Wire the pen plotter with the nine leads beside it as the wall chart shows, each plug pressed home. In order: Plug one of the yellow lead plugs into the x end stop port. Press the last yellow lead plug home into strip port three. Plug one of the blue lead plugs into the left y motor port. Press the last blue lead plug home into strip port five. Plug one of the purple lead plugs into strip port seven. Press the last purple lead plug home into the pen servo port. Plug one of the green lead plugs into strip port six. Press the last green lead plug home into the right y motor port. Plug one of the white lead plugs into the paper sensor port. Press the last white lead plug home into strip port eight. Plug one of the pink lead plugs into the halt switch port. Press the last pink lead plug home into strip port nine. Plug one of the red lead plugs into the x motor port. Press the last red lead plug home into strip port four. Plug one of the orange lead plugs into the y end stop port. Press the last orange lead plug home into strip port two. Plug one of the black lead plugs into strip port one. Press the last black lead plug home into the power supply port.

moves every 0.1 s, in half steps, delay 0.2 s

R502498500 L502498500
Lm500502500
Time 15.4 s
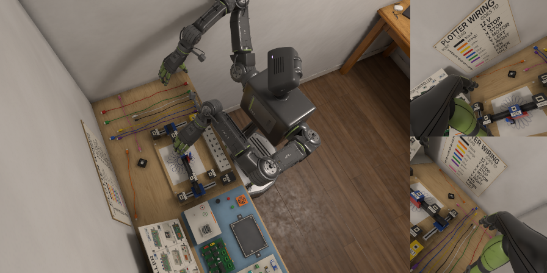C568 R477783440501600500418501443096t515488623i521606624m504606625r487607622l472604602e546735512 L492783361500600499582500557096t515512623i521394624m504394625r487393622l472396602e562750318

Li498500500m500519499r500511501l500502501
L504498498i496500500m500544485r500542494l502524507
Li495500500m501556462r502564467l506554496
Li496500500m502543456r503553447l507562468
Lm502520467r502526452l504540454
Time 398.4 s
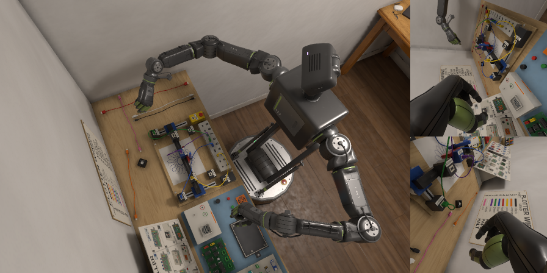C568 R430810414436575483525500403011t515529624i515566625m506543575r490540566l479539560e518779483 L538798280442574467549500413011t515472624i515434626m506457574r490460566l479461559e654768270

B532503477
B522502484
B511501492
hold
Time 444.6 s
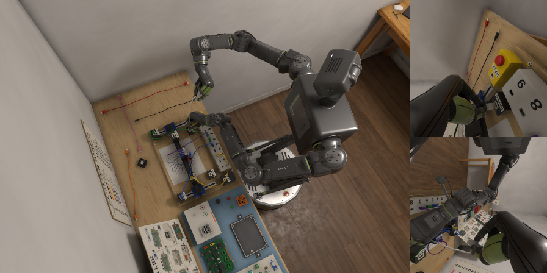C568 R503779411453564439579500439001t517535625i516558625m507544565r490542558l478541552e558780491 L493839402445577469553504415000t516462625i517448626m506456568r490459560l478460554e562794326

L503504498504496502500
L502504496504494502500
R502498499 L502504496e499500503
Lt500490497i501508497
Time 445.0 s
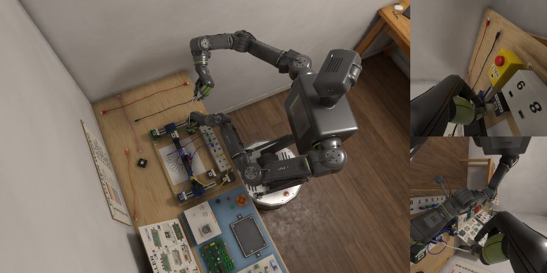C568 R503779411453564439579500439001t517535625i516558625m507544565r490542558l478541552e558780491 L493839402444577470554506416000t516462625i517448626m506456568r490459560l478460554e563795326

Lt500489497m500500499
Lt500488497i501509497r500499499
L502502496i501510497m500500498l501499499
L502498496498504497500m500500498r500499498
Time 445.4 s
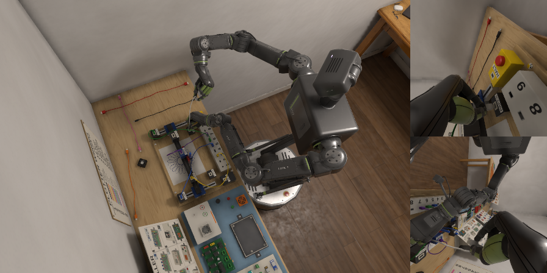C568 R503779411453564439579500439001t517535625i516558625m507544565r490542558l478541552e558780491 L493840402444577470555507417000t515462625i517448626m506456567r490459560l478460554e562794327

L503492498495506496500l500499498
Lt501489496
L504494500500502500500t500491497i501510497
Lt500492497i501509497m500500501r500500501l501501501
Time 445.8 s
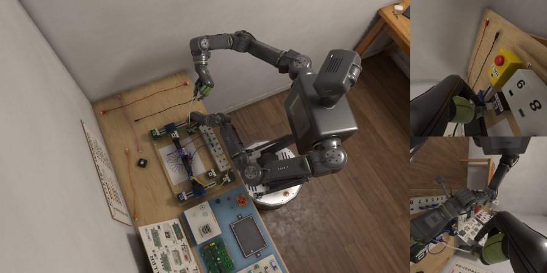C568 R503779411453564439579500439001t517535625i516558625m507544565r490542558l478541552e558780491 L493839402445577469553504415000t515460625i516446626m506456565r490458558l478459553e562793326

L504498500m500500502l501501502
L503502498r500501502
L503504498501498502500
L502504496504496502500i501507498
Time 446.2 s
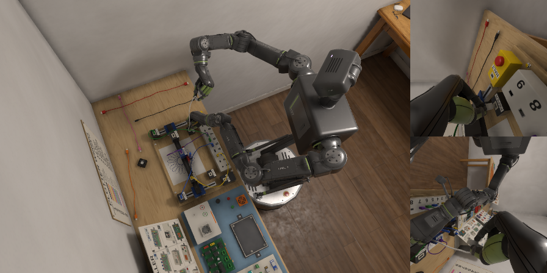C568 R503779411453564439579500439001t517535625i516558625m507544565r490542558l478541552e558780491 L493839402445578470553504415000t515462625i516448626m506456567r490458559l479460554e562793326

L503504498504494502500m500500501
hold
Lt500490497i501508497
Lt500489497i501509497m500500499
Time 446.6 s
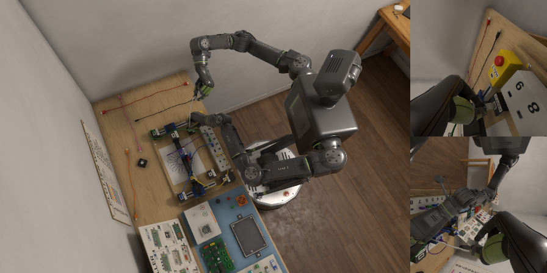C568 R503779411453564439579500439001t517535625i516558625m507544565r490542558l478541552e558780491 L493840402444577470555507417000t515462625i516447626m506456568r490459560l479460554e563794326

Li502510497r499499499
Lt501489497i502512496m500500498l500499499
Lm500500498r500499498
Lm500500498l500499498
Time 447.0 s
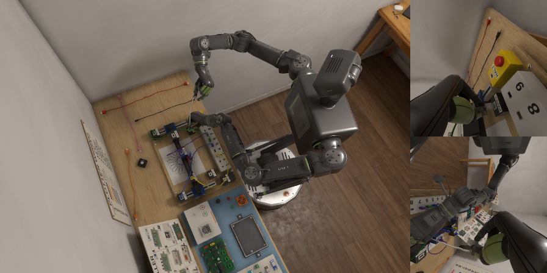C568 R503779411453564439579500439001t517535625i516558625m507544565r490542558l478541552e558780491 L493840402444577470555507417000t515461625i516447626m506456567r490458560l479460554e563795326

L503496498499504498500
L502492499496506498500
L501492497496506498500
L502494496t500491497i501509497
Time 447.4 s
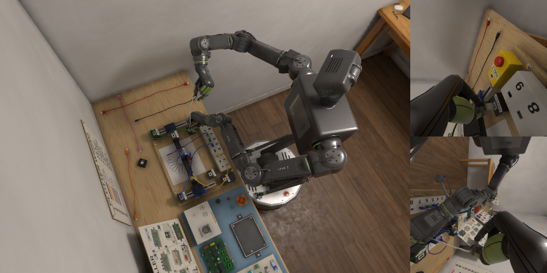C568 R503779411453564439579500439001t517535625i516558625m507544565r490542558l478541552e558780491 L493839402444577470554506416000t515461625i516447626m506456565r490458558l478459552e562794326

Lm500500501r500500501l500501501
L503498498m500500502r500501502l501501502
L503502498500498500500t500492498
L503504498501498502500m500500502
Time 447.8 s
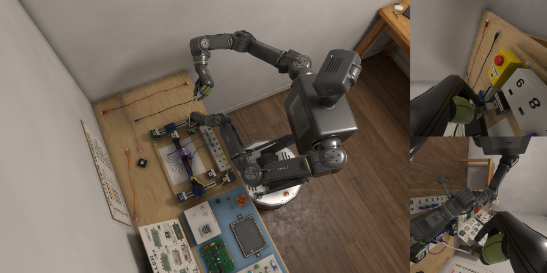C568 R503779411453564439579500439001t517535625i516558625m507544565r490542558l478541552e558780491 L493839402444577470552504415000t515461625i516446626m506456565r490458558l478459552e562793326

L503504498504496502500l500500501
L503504498504494502500
L503504498503496501500
Li502510497
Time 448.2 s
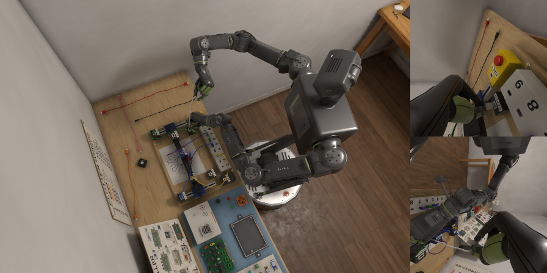C568 R503779411453564439579500439001t517535625i516558625m507544565r490542558l478541552e558780491 L493840402444577470554506416000t515460625i516446626m506456568r490459560l479460554e562794326

Lt501491497i502511497
Lm500500499l500500499
Lt501489496i502512496r499499499
Lm500500498r499499498l500499498
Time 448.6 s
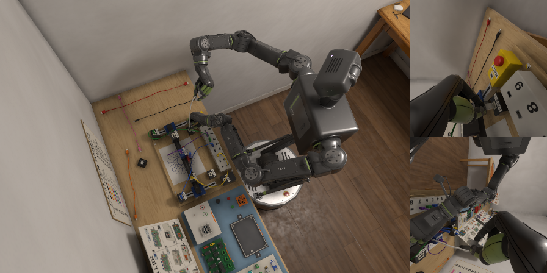C568 R503779411453564439579500439001t517535625i516558625m507544565r490542558l478541552e558780491 L493840402444577470555507417000t515461625i516447626m506456568r490459560l478460555e563795326

L502502496500498500500t501487496i502512496m500500498
L502506496504496502500i502512496m500500497r500499498l500499498
L502508499508492502500t500486496r500499498
L502510496509492504500m500499498
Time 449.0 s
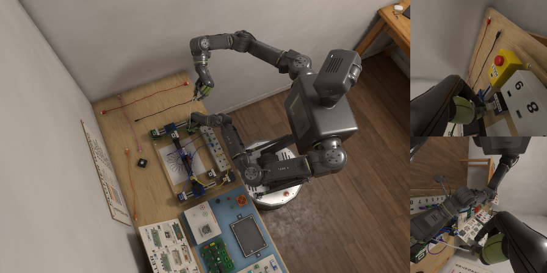C568 R503779411453564439579500439001t517535625i516558625m507544565r490542558l478541552e558780491 L493840402444577470556508417000t516461625i517448626m506456566r490458558l478459553e563795326

L502512496509492504500
L502514496507492503500r500500499
L502516496504492500500l500500499
L503516498
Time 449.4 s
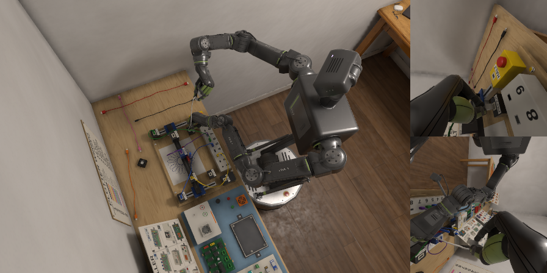C568 R503779411453564439579500439001t517535625i516558625m507544565r490542558l478541552e558780491 L493840402443577472559515421000t515461625i516447626m506455563r490457557l478458552e564798326

Lt504492497i502509497
Li501509497m500501501r500500501l501500501
L502512492m500501502r500500502
Ll501501502
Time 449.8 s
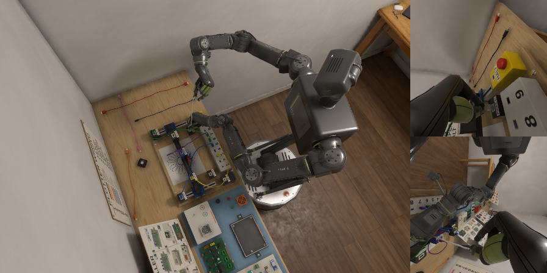C568 R503779411453564439579500439001t517535625i516558625m507544565r490542558l478541552e558780491 L493841403443577472561516423000t512457624i517449626m506455563r490457556l478458551e565799327

L503512493
L503512493m500500501r500501501
L500512493
hold
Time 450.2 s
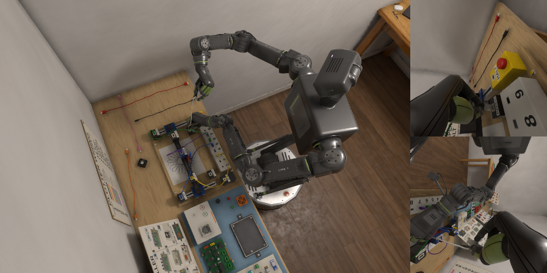C568 R503779411453564439579500439001t517535625i516558625m507544565r490542558l478541552e557780491 L493841402443577472561517423000t511458624i517449625m506456565r490457558l478459553e565800326

hold
L503510493
hold
hold
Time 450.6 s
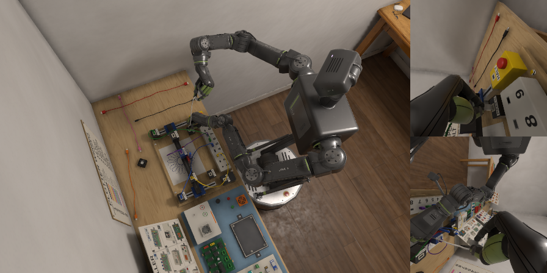C568 R503779411453564439579500439001t517535625i516558625m507544565r490542558l478541552e557780491 L493841402443577472561517423000t511458624i517449625m506456566r490458559l478459553e565800326

L501506495
L501502495
L501498497
L499496498t504492498
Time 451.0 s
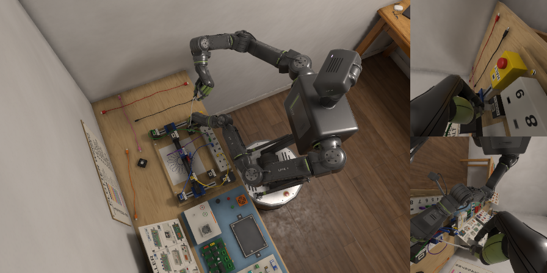C568 R503779411453564439579500439001t517535625i516558625m507544565r490542558l478541552e557780491 L493841402444578471561516423000t511458624i517449625m506456566r490458559l478459553e565799326

L499494498495506499500t504496499i501504499m500500502r500500502l500500502
L502494499488514496500t504504500i500495500m500500506r500502503l500500503
L503496498486516492500t503510500i498487501m500501508r500501506l500501503e488470500
L503496498487514494500t503510500i498485501m500500506
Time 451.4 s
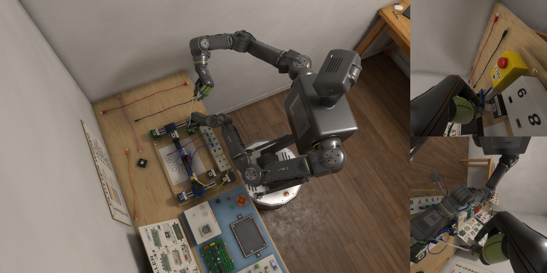C568 R503779411453564439579500439001t517535625i516558625m507544565r490542558l478541552e558780491 L493840402444577471559513421000t512458624i517450625m506456567r490458559l478459554e564798327

L501496497491510496500i498487498r500500504l500500502
Li499492497m500500501l500500502
Lt500501500
Li500498499r500500501
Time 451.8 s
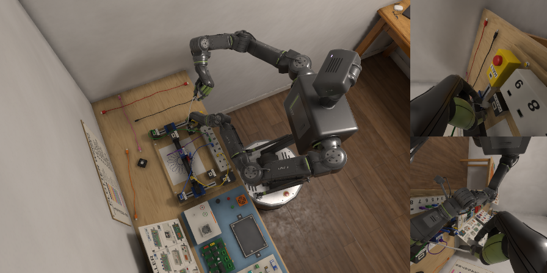C568 R503779411453564439579500439001t517535625i516558625m507544565r490542558l478541552e558780491 L493840402444577469552504415007t515468624i515436625m506456574r490460565l478460557e562793327

Li499500500l501500501
Li500502501
hold
Li500503501l500501501
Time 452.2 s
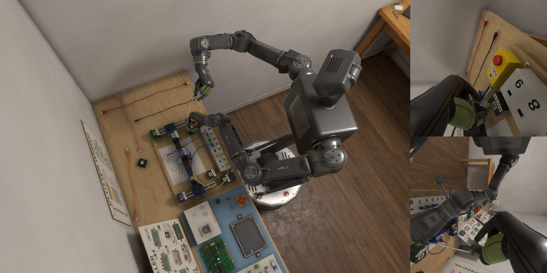C568 R503779411453564439579500439001t517535625i516558625m507544565r490542558l478541552e558780491 L493840402444577469552504415009t515469624i515434624m506456574r490460566l478460558e562793327

Li500503501
Li500503501
Li500503500
Li500502500
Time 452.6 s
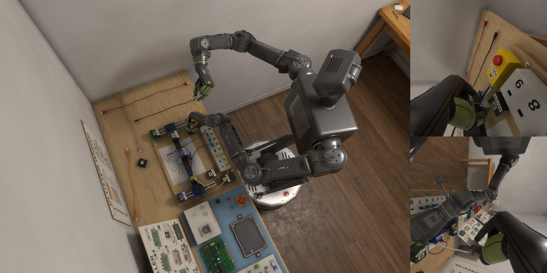C568 R503779411453564439579500439001t517535625i516558625m507544565r490542558l478541552e558780491 L493840402444577469552504415007t515469624i515436625m506457574r490460566l478461559e562793327

hold
hold
hold
hold
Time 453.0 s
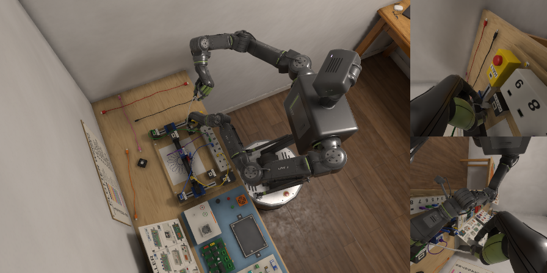C568 R503779411453564439579500439001t517535625i516558625m507544565r490542558l478541552e558780491 L493840402444577469552504415006t515469624i515439626m506457574r490460566l478461559e562793327

R503496498500496500500
R503496498500492500500
R502498496500488500500
R502498496500484500500
R501498497500482500500 L503498498i500499500
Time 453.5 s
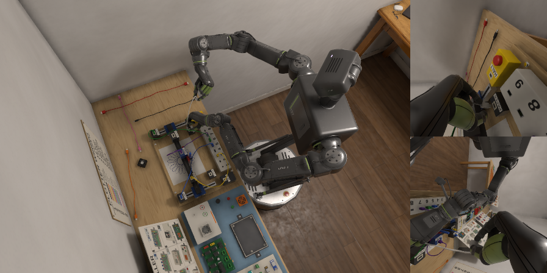C568 R503779411455564437581500442001t517535625i516558625m507544565r490542558l478541552e557780491 L493840402444577469552504415006t515469624i515439626m506457574r490460566l478461559e562793327

R501496497500482500500
R501496497500482500500
R502498496503484501500
R502498496503488501500
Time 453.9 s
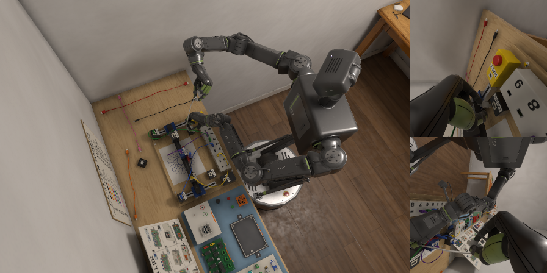C568 R503779410464564432588499453001t517535625i516558625m507544565r490542558l478541552e554780486 L493840402444577469552504415006t515469624i515438626m506457574r490460566l478461559e562793326

R502498496500490500500
hold
hold
hold
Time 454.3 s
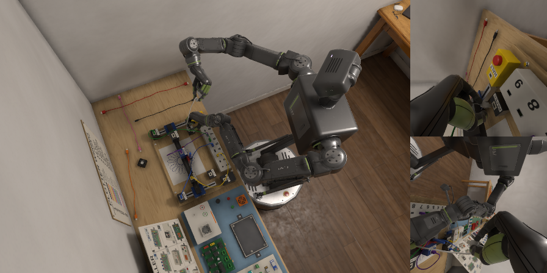C568 R503779410471564429592500461001t517535625i516558625m507544565r490542558l478541552e551779483 L493840402444577469552504415007t515469624i515438626m506456574r490460566l478461559e562793327

R503498498500504500500
R505500497500508500500
R505502497501510502500e508500514
R505502497501512502500
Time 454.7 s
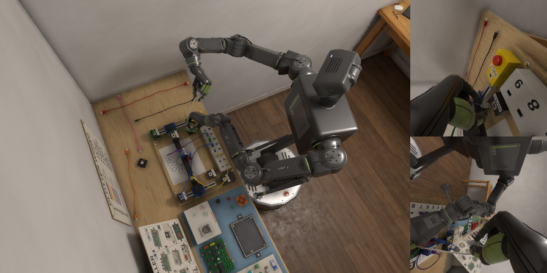C568 R503779410469564430592499460001t517535625i516558625m507544565r490542558l478541552e552779483 L493840402444577469552504415007t515469624i515438626m506456574r490460566l478461559e562793327

R506502494500514500500 Li499500499
R506504494500514500500
R506504494500514500500
R507502496500512500500 Li499499500
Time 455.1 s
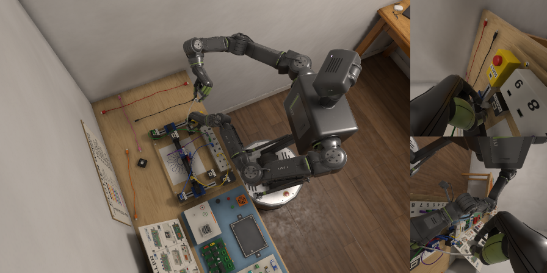C568 R504781410463564433587500451001t517535625i516558625m507544565r490542558l478541552e554780486 L493840402444577469552504415006t515469624i515438625m506456574r490460566l478461559e562793327

R505502497498510501500
R503502498500508500500 Li499499501
R503500498
hold
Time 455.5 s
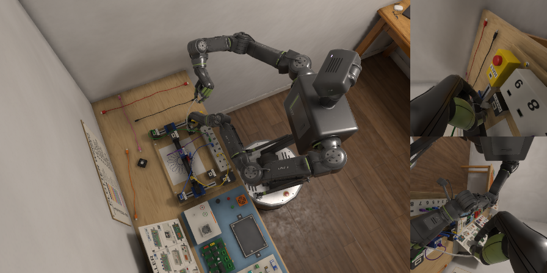C568 R504782409457564436583500444001t517535625i516558625m507544565r490542558l478541552e556781489 L493840402444577469552504415007t515469624i515438625m506456574r490460566l478461559e562793327

hold
hold
hold
L502496499t500495500i500506500
Li501506500
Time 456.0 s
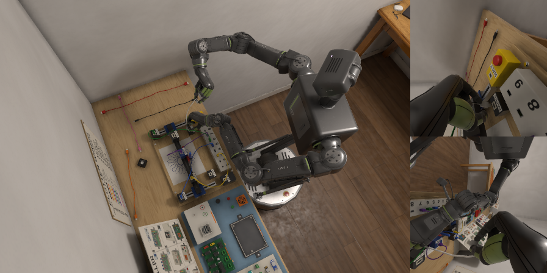C568 R504782409457565437582500443001t517535625i516558625m507544565r490542558l478541552e557781490 L493840402445577469552504415007t515469624i515437626m506456574r490460566l478461559e562793327

Li501507500
Lt500496500i501507500
Lt500496500i501506500
Lt500496500i501507499
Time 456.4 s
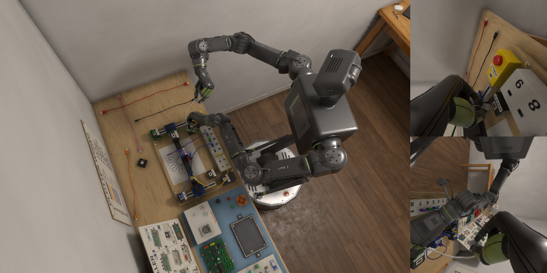C568 R504782409457565437582500443001t517535625i516558625m507544565r490542558l478541552e557781490 L493840402445577469552504415000t515464624i516443626m506456574r490460566l478461559e562793327

Lt500496500i501507498
Lt500495500
Li500501500
Lt500494498i500503499m500500499r500500499
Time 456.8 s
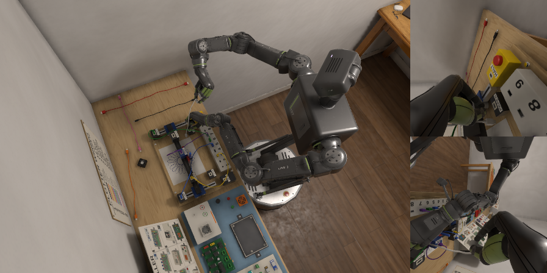C568 R504782409457565437582500443001t517535625i516558625m507544565r490542558l478541552e557781490 L493840402444577469552504415000t515462625i517450625m506456574r490460566l478461559e562793327

Lt500495498m500500498r500500498l501500499
Ll501499498
Li501504499m500500498r500500498
Lt501495499m500500498r500499498l500499498
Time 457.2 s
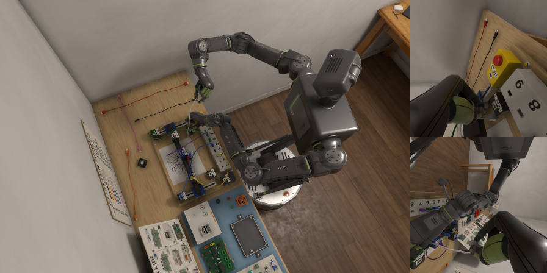C568 R504782409457565437582500443001t517535625i516558625m507544565r490542558l478541552e557781490 L493840402444577469552504415000t515460625i517449625m506456573r490460565l479461559e562793327

Lt501495498m500500498r500499498
Lm500500498r500499498l500500499
Ll500500499
Lm500500499r500500499
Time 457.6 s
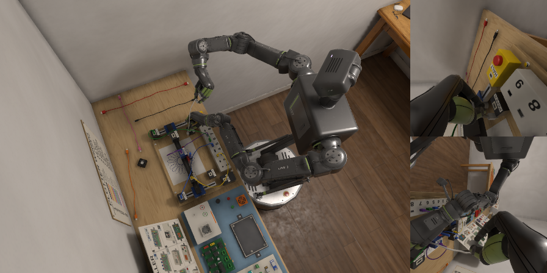C568 R504782409457565437582500443001t517535625i516558625m507544565r490542558l478541552e557781490 L493840402444577469552504415000t515460625i517449625m506456570r490459563l479460557e562793327

Lm500500499r500500499l500500499
hold
Lm500500499r500500499
R503496498t501511497i502489496 L503496498
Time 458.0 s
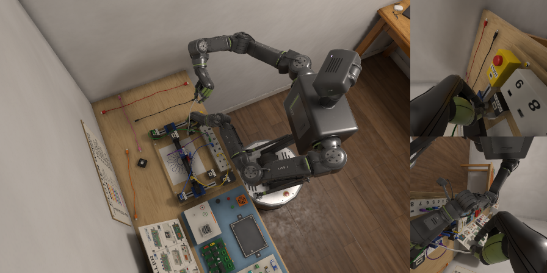C568 R504782409457565437582500443001t517535625i516558625m507544565r490542558l478541552e557781490 L493840402444577469552504415000t515460624i517449625m506456569r490459562l478460556e562793327

R503490498t501518494i503482493 L506494499497502499500
R502482499t502523491i504478490m500501499r500500499 L507492500492504498500t500497499i500502499
R501478502i504478490m500501498l500501499 L510490501487508498500t500503499i500496500m500500502r500500501l501500501
R501478506r499501498 L511490503486508499500t500510500i499486501m500500505r500500502l501501503
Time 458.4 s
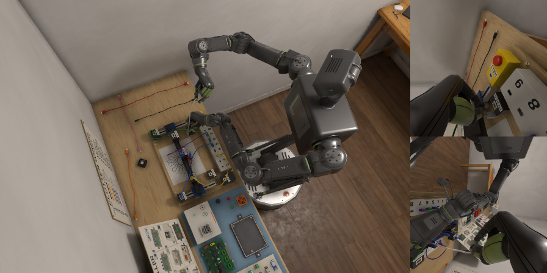C568 R504781409457565437582500443000t517536624i516558625m507544565r490542558l478541552e556781490 L493840402445577469552502414000t515460624i517449625m506456568r490459561l478460555e562793327

R502478511i503477489 L512490504483510499500t500513500i498479502m500500506
R503482512m500500499l500500499 L511488503482510497500t500510500i498484500r500500502
R502488511 L510488501486508497500i499493499r500500502l500500502
R501494506i504478490r500500499 L510492501489506497500
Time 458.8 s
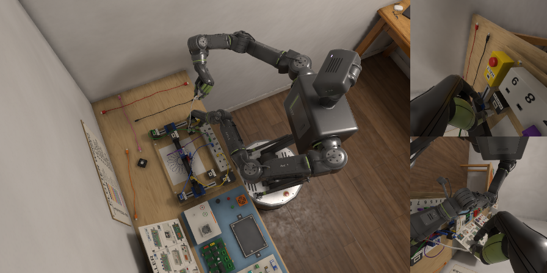C568 R504777411457564437582500443000t517536624i516557625m507545563r490543557l478542551e556779489 L495838403443574464546491411010t515471624i516436627m506457574r490459563l479461558e561789329

R501496502 L507492500492504498500r500500502
L506494499495502499500
Lr500501501e502506503
hold
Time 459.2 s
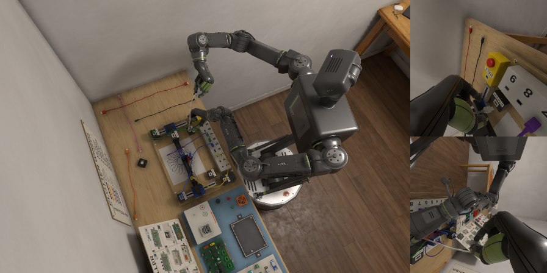C568 R503776413457565437582500443000t517536624i518557625m507545563r490543556l478542551e556778490 L496836403443572460542483411014t515474624i516433626m506456575r490459565l479461560e560786330

Lt500499501
hold
Lt500499500
hold
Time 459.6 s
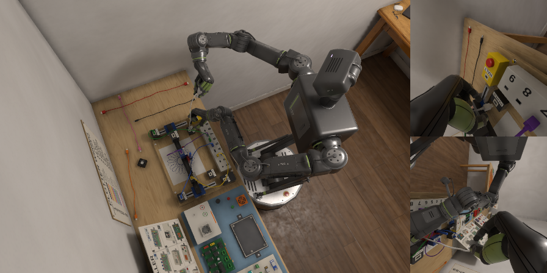C568 R503776413457565437582500443000t517536624i518557625m507545563r490543556l478542551e556778490 L496836403443572460542483411014t515474624i516433626m506456575r490460566l479461560e560787331

Rt503523491
hold
hold
hold
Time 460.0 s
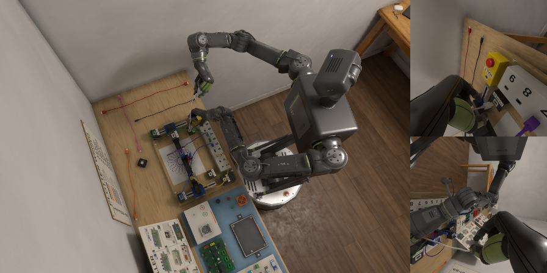C568 R503776413457565437582500443000t517536624i518557625m507545563r490543556l478542551e556778490 L496836403443572460542483411013t515473624i516433626m506456575r490460566l479461560e560787331

hold
hold
hold
Rt504522491
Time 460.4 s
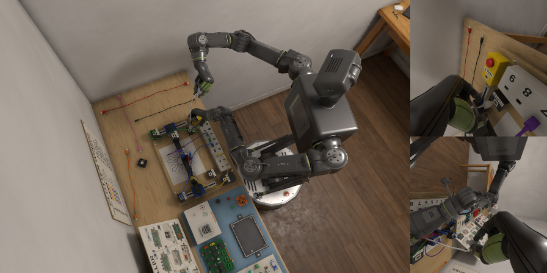C568 R503776413457565437582500443000t517537624i518557625m507545563r490543556l478542551e556778490 L496836403443572460542483411013t515473624i516433626m506456575r490460566l479461560e560787331

hold
hold
hold
hold
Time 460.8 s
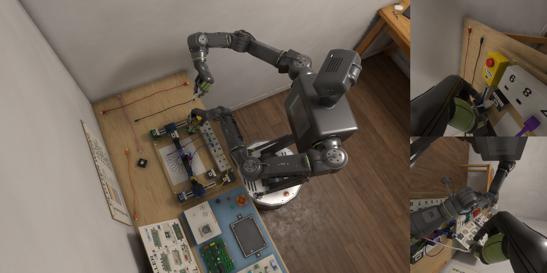C568 R503776413457565437582500443000t518536624i518557625m507545563r490543556l478542551e556778490 L496836403443572460542483411013t515473624i516433626m506456575r490460566l479461560e560787331

hold
hold
hold
hold
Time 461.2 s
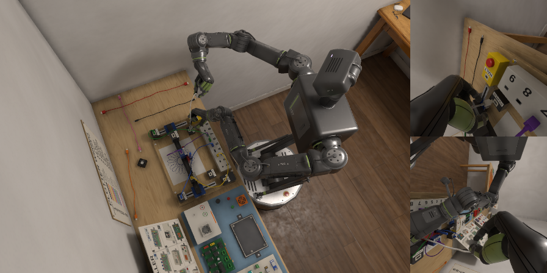C568 R503776413457565437582500443000t519536624i518557625m507545563r490543556l478542551e556778490 L496836403443572460542483411013t515473624i516433626m506456575r490460566l479461560e560787331

hold
L505498501501502502500
L508498505502502503500
L510498508506502506500
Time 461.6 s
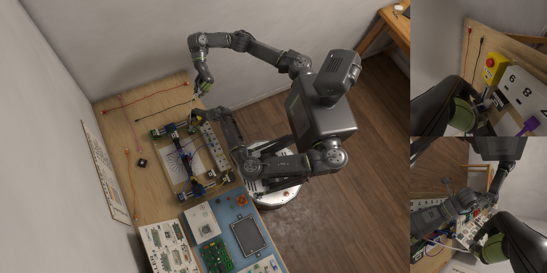C568 R503776413457565437582500443000t519536624i518557625m507545563r490543556l478542551e556778490 L496836403443572460542483411013t515473624i516433626m506456575r490460566l479461560e560787331

L511498510511502510500
L509498507513502511500
L502500503512500509500
L496500500498500501500
